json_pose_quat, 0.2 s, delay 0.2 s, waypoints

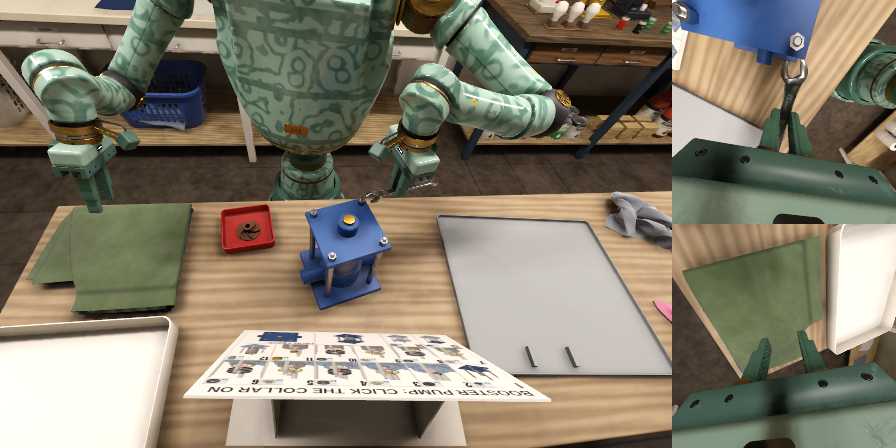R 445 -315 172, 34 -2 -94, 91 25 33, 38. L 307 251 191, -1 0 -100, -88 -48 0, 13. Base. Camera 770 148 660, -59 -2 -81, -14 99 8
{"right": {"position": [0.445, -0.315, 0.172], "rotation": [0.144, 0.606, 0.776, 0.097], "gripper": 0.038}, "left": {"position": [0.307, 0.251, 0.191], "rotation": [0.000, -0.860, 0.510, 0.003], "gripper": 0.013}, "base": [0.000, 0.000, 0.000]}

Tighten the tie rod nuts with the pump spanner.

{"right": {"position": [0.446, -0.315, 0.172], "rotation": [0.143, 0.605, 0.777, 0.098]}, "left": {"position": [0.313, 0.250, 0.192], "rotation": [0.000, -0.840, 0.542, 0.003], "gripper": 0.000}, "base": [0.000, -0.001, 0.000]}
